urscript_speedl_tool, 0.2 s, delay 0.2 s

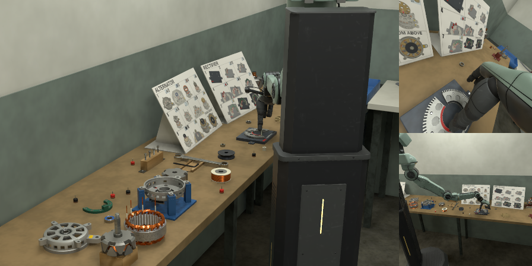R 275 831 2626, -10 100 -1, 9 2 100, 79, tips 19 -12 148, 20 121 150, 8 52 89, -13 49 80. Base. Camera 884, 0 32 95, 100 0 0

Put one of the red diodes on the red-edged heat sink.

speedl(in_tool([0.116, -0.116, -0.015, -0.01, 0.05, 0.05]), a=5)
rq_move(130)
set_thumb([0.001, 0.025, -0.002])
set_index([0.001, -0.005, 0.002])
set_middle([0.000, 0.000, 0.000])
set_ring([0.000, 0.000, 0.000])
set_base([0.000, 0.000, 0.00])
